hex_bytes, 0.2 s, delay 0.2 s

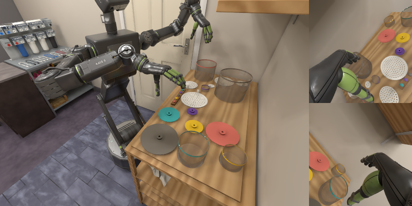R 55 322 493, 39 85 -35, 86 -47 -19, 96, tips 15 -12 123, 21 106 124, 4 106 125, -13 107 122, -28 104 102. L 272 246 941, 0 100 0, -63 0 77, 96, tips 15 12 123, 21 -106 124, 4 -106 125, -13 -107 122, -28 -104 102. Base. Camera 635, -2 62 78, 100 3 0

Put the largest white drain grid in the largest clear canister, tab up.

72567186799E8509D8000800800800800800800800800800800800800800800800800800800800800800000800800800800800800800800800800800800800800800800800800
